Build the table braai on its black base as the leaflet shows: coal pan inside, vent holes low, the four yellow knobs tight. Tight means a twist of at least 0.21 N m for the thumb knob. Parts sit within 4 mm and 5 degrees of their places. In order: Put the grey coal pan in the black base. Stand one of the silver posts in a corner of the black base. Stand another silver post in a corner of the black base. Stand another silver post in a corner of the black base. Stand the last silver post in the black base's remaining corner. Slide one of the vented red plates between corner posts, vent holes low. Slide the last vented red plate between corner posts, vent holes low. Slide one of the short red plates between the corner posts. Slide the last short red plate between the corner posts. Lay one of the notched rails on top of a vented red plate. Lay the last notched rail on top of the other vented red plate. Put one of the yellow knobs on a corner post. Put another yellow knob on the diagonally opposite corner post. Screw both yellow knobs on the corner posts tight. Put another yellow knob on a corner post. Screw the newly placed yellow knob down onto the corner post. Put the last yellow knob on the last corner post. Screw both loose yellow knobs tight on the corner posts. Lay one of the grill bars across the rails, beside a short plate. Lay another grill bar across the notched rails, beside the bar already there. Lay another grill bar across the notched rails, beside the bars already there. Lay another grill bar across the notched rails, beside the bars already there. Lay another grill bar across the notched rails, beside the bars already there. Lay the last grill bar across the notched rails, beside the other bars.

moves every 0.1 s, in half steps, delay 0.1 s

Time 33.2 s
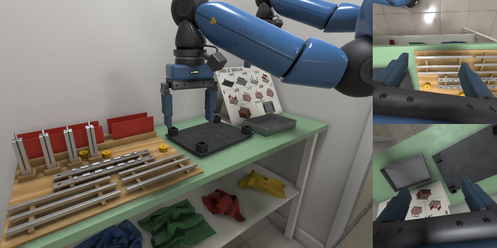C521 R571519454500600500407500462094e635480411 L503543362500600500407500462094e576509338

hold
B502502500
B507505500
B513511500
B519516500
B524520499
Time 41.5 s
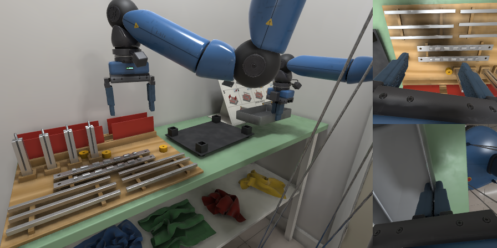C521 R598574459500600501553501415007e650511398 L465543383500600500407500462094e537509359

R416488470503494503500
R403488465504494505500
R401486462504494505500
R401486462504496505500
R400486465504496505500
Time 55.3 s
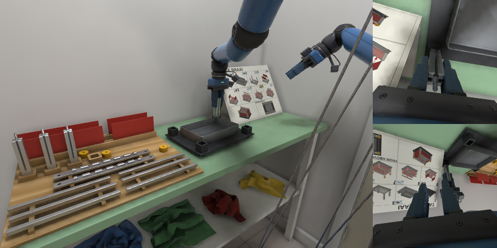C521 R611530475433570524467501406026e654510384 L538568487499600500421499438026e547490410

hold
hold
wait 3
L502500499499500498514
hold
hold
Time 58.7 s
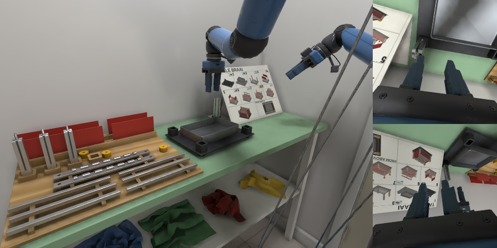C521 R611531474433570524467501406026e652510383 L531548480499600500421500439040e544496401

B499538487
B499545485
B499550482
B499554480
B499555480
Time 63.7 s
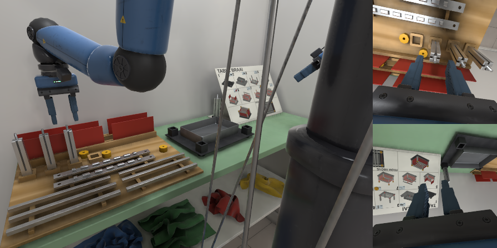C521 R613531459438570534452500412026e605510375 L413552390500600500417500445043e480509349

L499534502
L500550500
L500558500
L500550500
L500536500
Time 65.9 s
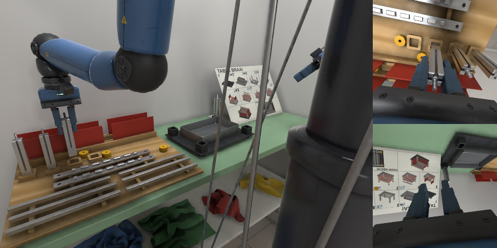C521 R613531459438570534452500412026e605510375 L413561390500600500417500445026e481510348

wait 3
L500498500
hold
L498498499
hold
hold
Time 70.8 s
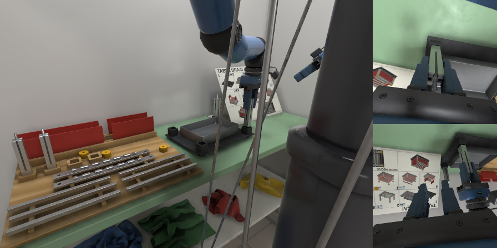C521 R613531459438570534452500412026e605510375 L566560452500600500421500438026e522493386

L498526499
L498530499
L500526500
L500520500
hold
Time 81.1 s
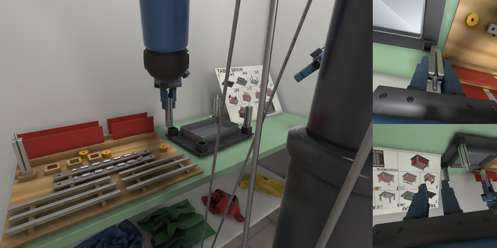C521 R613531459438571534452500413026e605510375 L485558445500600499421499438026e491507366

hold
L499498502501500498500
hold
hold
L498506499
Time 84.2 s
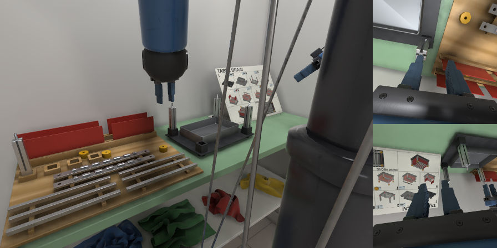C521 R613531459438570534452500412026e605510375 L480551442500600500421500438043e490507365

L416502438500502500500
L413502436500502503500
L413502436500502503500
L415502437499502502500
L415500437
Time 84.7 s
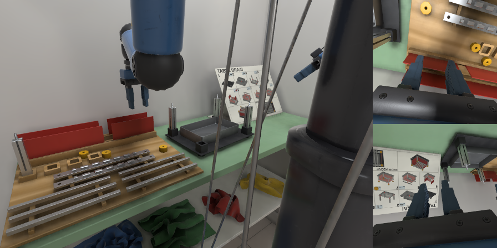C521 R613531459438570534452500412026e605510375 L456552424501600500420501440043e488510354

L413500436499502502500
L412502434
L413502436499502502500
L413500436
L412500437499502502500
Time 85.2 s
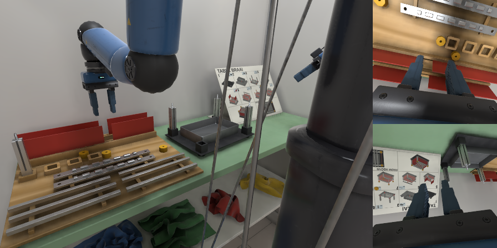C521 R613531459438570534452500412026e605510375 L432552407501600500419500441043e486510349

L412502437
L413502436499502502500
L413500436
L412500437500502503500
L412500437
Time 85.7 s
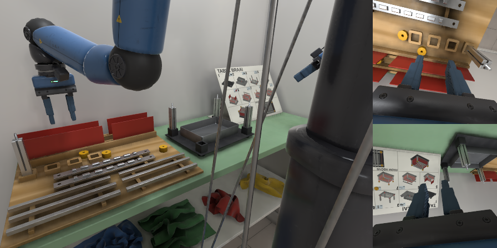C521 R613531459438570534452500412026e605510375 L409552389500600500418500443043e478509350

L412500437499502502500
L422500443
L438500456499502502500
L461500472
L483498489
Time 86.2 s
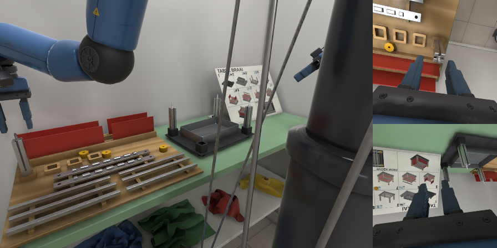C521 R613531459438570534452500412026e605510375 L390553375500600500417500444043e465506350

hold
hold
L500500500500500500500
hold
hold
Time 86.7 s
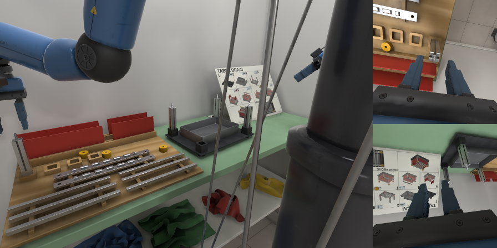C521 R613531459438570534452500412026e605510375 L388553373500600500417500444043e463505350

hold
L502516501
L503536503
L503552500
L500556500
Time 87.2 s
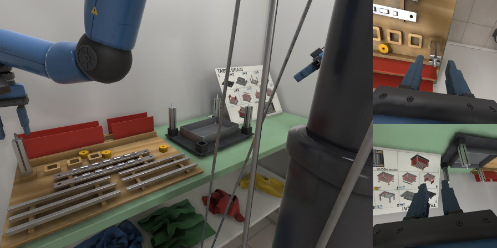C521 R613531459438570534452500412026e605510375 L388558373500600500417500444043e464505350

L500548500
L500536500
L500528500
L500520500
L500510500
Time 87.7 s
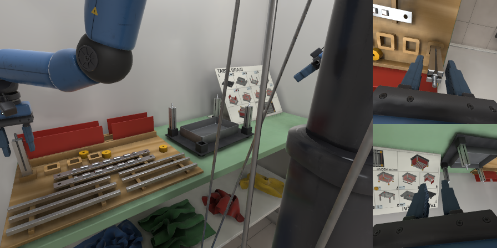C521 R613531459438570534452500412026e605510375 L388570373500600500417500444043e464505350

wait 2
L500500500500500500460
L500500500500500500460
L500498500500500500460
L500498500500500500460
hold
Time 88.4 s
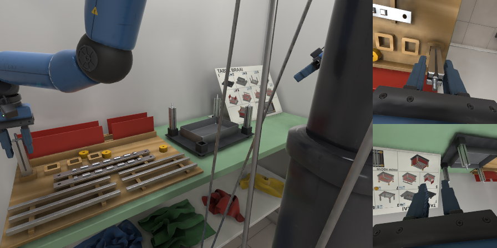C521 R613531459438570534452500412026e605510375 L388570373500600500417500444026e464505350

hold
L501496498
L501474498
L500452500
L500446500
L500456500
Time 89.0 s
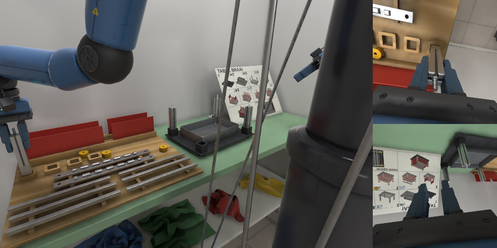C521 R612531459438570534452500412026e605510375 L388565373500600500417500444026e464506350

L500474500
hold
hold
hold
hold
L532498508
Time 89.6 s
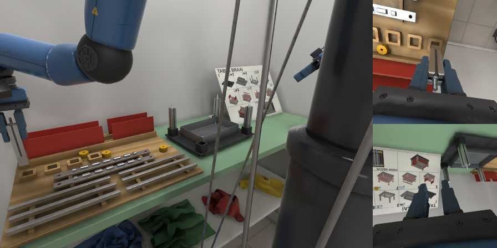C521 R613531459438570534452500412026e605510375 L388559373500600500417500444026e464506350

L564498520
L588498526500498500500
L599498528
L603498529
L602498530501498498500
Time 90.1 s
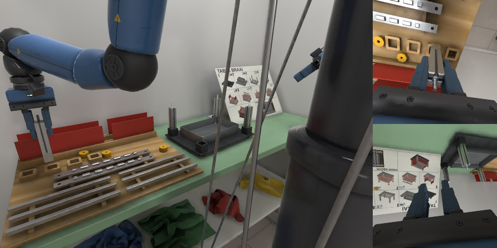C521 R613531459438571534452500413026e605510375 L405559379499600500417499444026e478509347

L602500530
L602500530
L602500530501498498500
L602498530
L602498530500498497500
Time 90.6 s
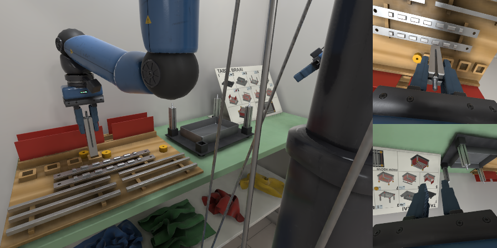C521 R613531459438571534452500412026e605510375 L434559387499600500418499442026e496511338

L604500532
L602500533501498498500
L601498532
L602498530501498498500
L602500530
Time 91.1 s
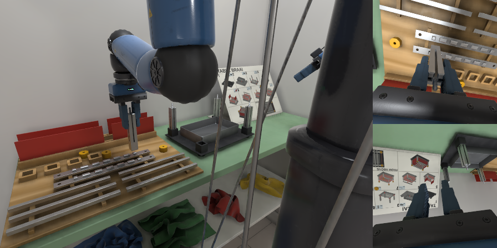C521 R613531459438570534452500412026e605510375 L459558395500600500419499441026e501509327

L604500532500498497500
L602498533
L602498533501498498500
L602500533
L602500530500498497500
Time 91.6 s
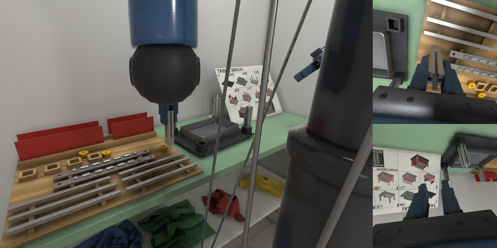C521 R613531459438571534452500412026e605510375 L490558404499600500420499440026e494509325

L599498531
L582498527500498497500
L561498520
L534498510
L510498503
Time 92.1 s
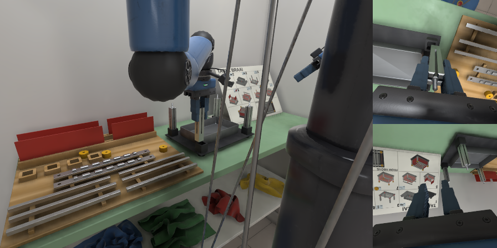C521 R613531459438570534452500412026e605510375 L514558411500600500421500438026e491511335

hold
hold
L500508503
L500516503500498503500
L499520502
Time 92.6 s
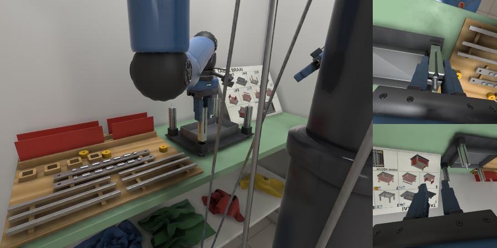C521 R613531459438570534452500412026e605510375 L515559412501600500421500438026e492511336

L500524500
L500528500
L500530500
L500526500
L500520500
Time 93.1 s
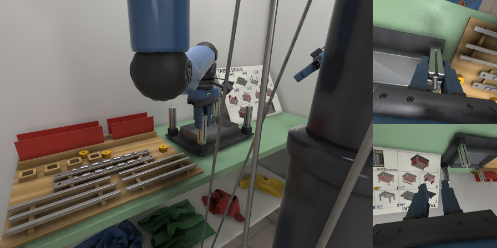C521 R613531459438570534452500412026e605510375 L515566412499600500422500438026e491511336

L500510500
L500502500
hold
hold
L500504500500500500514
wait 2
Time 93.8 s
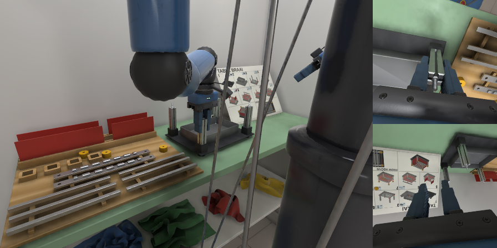C521 R613531459438570534452500412026e605510375 L515569412499600500422500438026e491511336

hold
hold
hold
L498484499
L498456499
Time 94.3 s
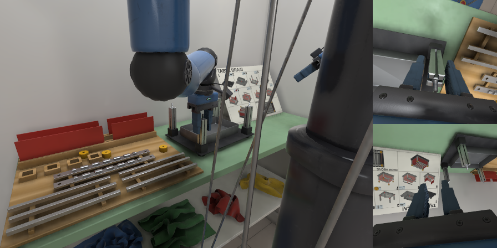C521 R613531459438570534452500412026e605510375 L515569412499600500422499438040e491511336

L500438500
L499432502
L492442501498498499490
L483460502498494499500
L472478503499488502500
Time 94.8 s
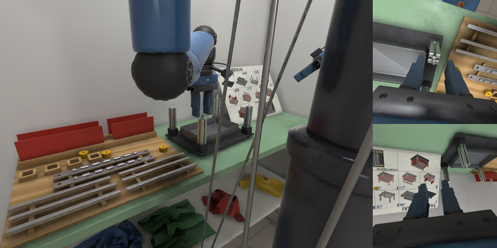C521 R613531459438570534452500412026e605510375 L514553412500600500423500437040e492511337

L455494504499482502500
L435502509500474500500
L419508510500468500500
L409510510502464501500
L406510510502464501500
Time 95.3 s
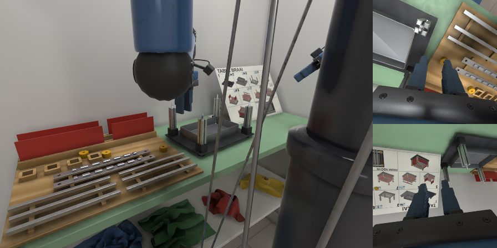C521 R613531459438570534452500412026e605510375 L497553414500600499439500421030e493511337

L403512510499464502500
L405512512499462502500
L405510512502462501500
L405510512500464503500
L405510512500464503500
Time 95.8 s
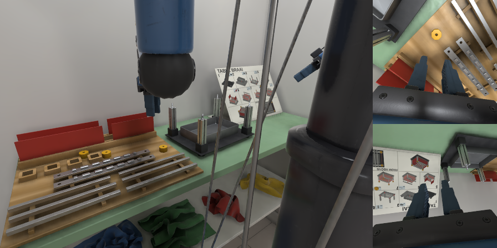C521 R613531459438570534452500412026e605510375 L470556417501600500471500404030e493511341

L405512512500462503500
L405512512499462502500
L403510513500464500500
L403510513502464501500
L405510512500462503500
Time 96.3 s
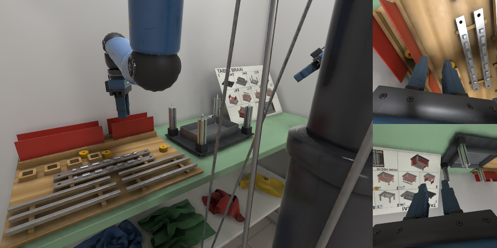C521 R613531459438570534452500412026e605510375 L444559420501600500506500400030e486510352

L405510512500462503500
L405510512500462503500
L405510512500464500500
L405510512500464500500
L416508511500468503500
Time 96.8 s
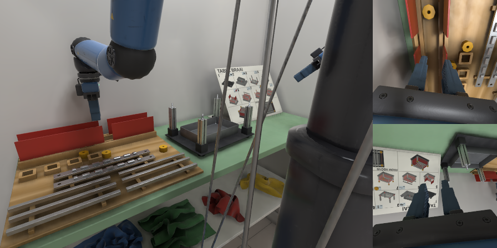C521 R613531459438570534452500412026e605510375 L420562423501600500537499407030e473505364

L434506508500474503500
L458502504502482501500
L483500502
hold
hold
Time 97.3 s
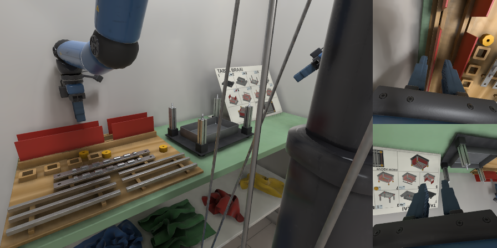C521 R612531459438570534452500412026e605510375 L405563425500600500556500417030e463501370

hold
hold
hold
L499500502
hold
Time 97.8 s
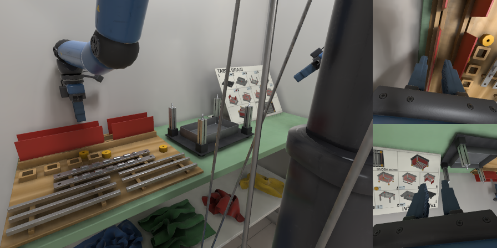C521 R613531459438570534452500412026e605510375 L405563425500600500556500417030e463501370

hold
hold
L483516489
L465534476
L459550471
L459558471
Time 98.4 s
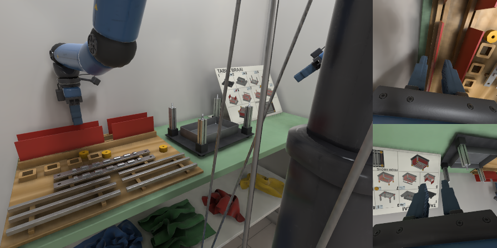C521 R613531459438570534452500412026e605510375 L401567423500600500556500417030e460500370

L464556475
L471546481
L480532486
L486520491
L494510495
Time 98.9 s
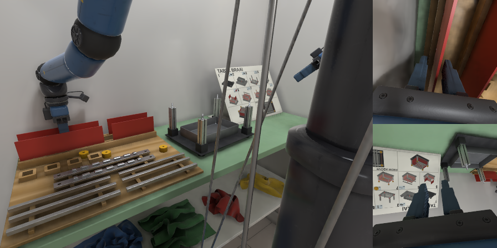C521 R613531459438570534452500412026e605510375 L392581417500600500556500417030e452495371

hold
hold
L500498500500500500470
hold
hold
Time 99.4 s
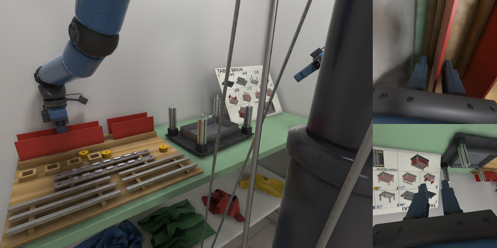C521 R613531459438570534452500412026e605510375 L391582416500600500556500417030e451495371

hold
hold
hold
L501496498
L500476500
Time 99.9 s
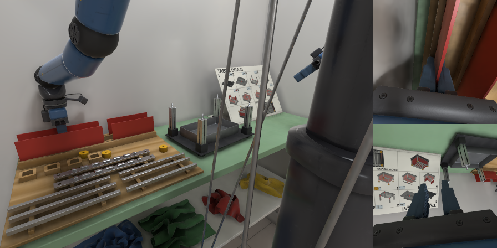C521 R613531459438570534452500412026e605510375 L391582416500600500556500417007e451495372

L500452500
L498442499
L501450498
L501466498
hold
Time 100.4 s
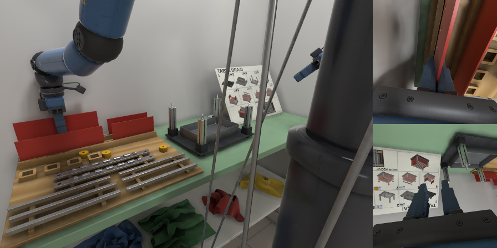C521 R613531459438570534452500412026e605510375 L391571416500600500556500417007e454497369

hold
L499498502
L502492501
L509470502
L518446507
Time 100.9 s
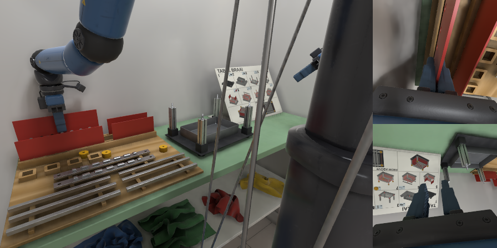C521 R612531460438571534452500412026e605510375 L391571416500600500556500417007e455497369

L531432513
L544430519
L565444525498498499500
L583458535
L596472541
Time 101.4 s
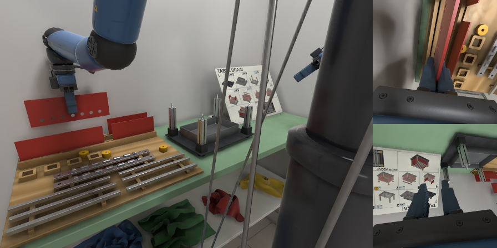C521 R612531459438571534452500412026e605510375 L401555420500600500556500417007e462501368

L602480543500498500500
L603484542
L603486542
L603486542501498498500
L602484543
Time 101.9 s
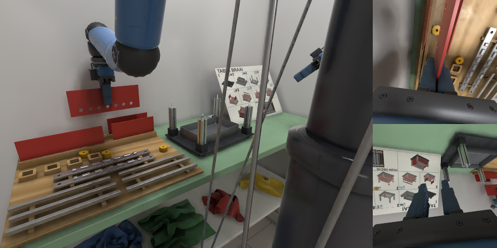C521 R613531459438571534452500412026e605510375 L429550432499600500557500418007e474505367

L602484543498498499500
L602484543
L604484544501498498500
L603484542
L602484543500498500500
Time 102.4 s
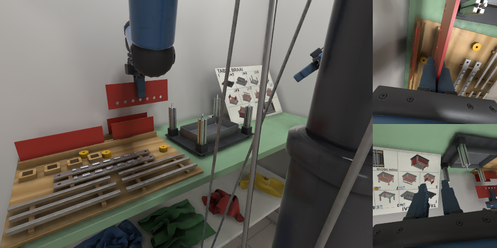C521 R612531460438571534452500412026e605510375 L457546444500600500559500419007e483505370

L602484543
L602484543
L602482543501498498500
L602482543
L596484541
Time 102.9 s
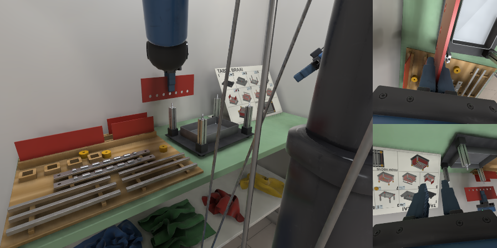C521 R613531459438571534452500413026e605510375 L485543456500600499561500421007e490503378

L580488532
L562490526501498498500
L555494522
L552498522
L543508517500500500500
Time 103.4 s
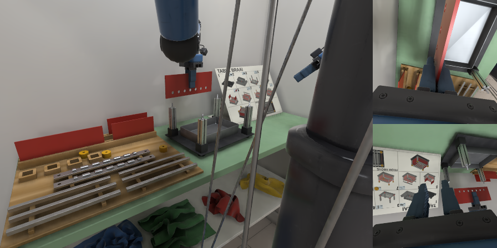C521 R613531459438571534452500413026e605510375 L507541465500600500562500421007e498498387

L531514513
L516508506
hold
L500496497
hold
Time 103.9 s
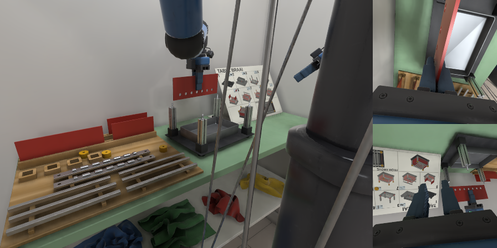C521 R613531460438570534452500412026e605510375 L513544468500600500562500421007e501496389

hold
L500496500
L502502501
L502510501
L503518500
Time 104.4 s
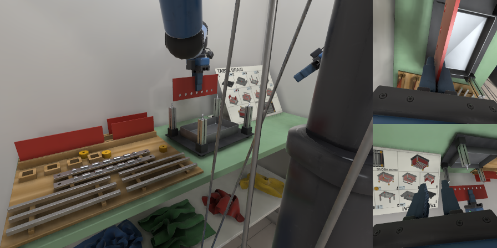C521 R613531460438570534452500412026e605510375 L513545468500600500562500421007e501496389

L501526498
L500526497
L498522499
L500528500
L500542500
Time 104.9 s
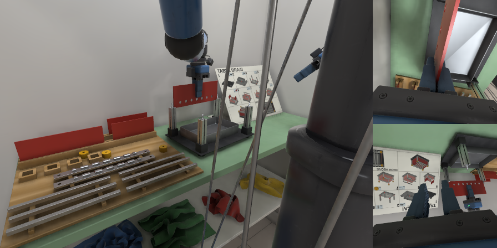C521 R613531459438570534452500412026e605510375 L513552468500600500562500421007e501497389

L500552500
L500556500
L501554498
L501546498
L500534497
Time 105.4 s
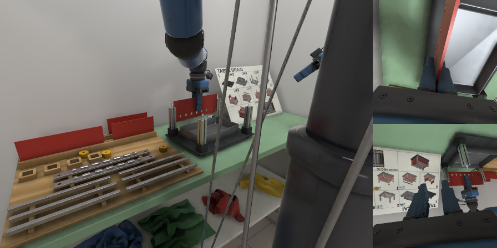C521 R613531460438571534452500413026e605510375 L513568468500600499562499421007e501496390

L498522499
L500510500
hold
hold
L501502498500500500519
hold
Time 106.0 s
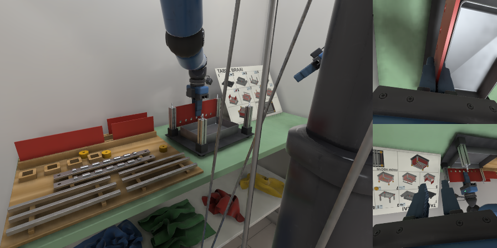C521 R613531459438570534452500412026e605510375 L513573468500600500562500421007e501495391

hold
hold
hold
L498500499
L498494499
